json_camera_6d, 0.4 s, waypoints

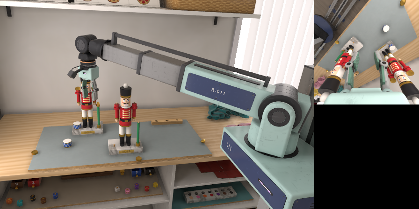R -295 -38 1115, -5 92 40, -89 -22 40, 41. Base. Camera 705, 6 -92 -38
{"arm": {"position": [-0.295, -0.038, 1.115], "rotation": [-0.456, 0.332, -0.826, -0.889, -0.224, 0.400], "gripper": 0.041}, "base": [0.000, 0.000, 0.000]}

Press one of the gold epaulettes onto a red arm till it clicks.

{"arm": {"position": [-0.436, 0.068, 1.129], "rotation": [-0.627, 0.276, -0.729, -0.778, -0.286, 0.560], "gripper": 0.041}, "base": [0.000, 0.000, 0.000]}
